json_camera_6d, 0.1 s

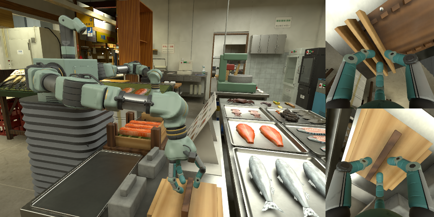R 71 228 594, 19 97 13, -95 15 27, 40, tips 0 -28 147, 24 14 147, -24 14 147. L -53 9 1387, -2 97 23, -22 23 -95, 25, tips 0 21 147, 18 -10 147, -18 -10 146. Base. Camera 427, 1 -97 -24
{"right": {"position": [0.071, 0.228, 0.594], "rotation": [-0.244, 0.173, -0.954, -0.952, 0.147, 0.270], "gripper": 0.040, "thumb": [0.000, -0.028, 0.147], "index": [0.024, 0.014, 0.147], "middle": [-0.024, 0.014, 0.147]}, "left": {"position": [-0.053, 0.009, 1.387], "rotation": [0.976, 0.065, -0.206, -0.216, 0.226, -0.950], "gripper": 0.025, "thumb": [0.000, 0.021, 0.147], "index": [0.018, -0.010, 0.147], "middle": [-0.018, -0.010, 0.146]}, "base": [0.000, 0.000, 0.000]}

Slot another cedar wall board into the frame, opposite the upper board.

{"right": {"position": [0.071, 0.228, 0.594], "rotation": [-0.244, 0.175, -0.954, -0.952, 0.147, 0.270], "gripper": 0.040, "thumb": [0.000, -0.028, 0.147], "index": [0.025, 0.014, 0.147], "middle": [-0.025, 0.014, 0.147]}, "left": {"position": [-0.053, 0.013, 1.390], "rotation": [0.972, 0.067, -0.226, -0.235, 0.225, -0.946], "gripper": 0.025, "thumb": [0.000, 0.020, 0.146], "index": [0.018, -0.010, 0.147], "middle": [-0.017, -0.010, 0.146]}, "base": [0.000, 0.000, 0.000]}
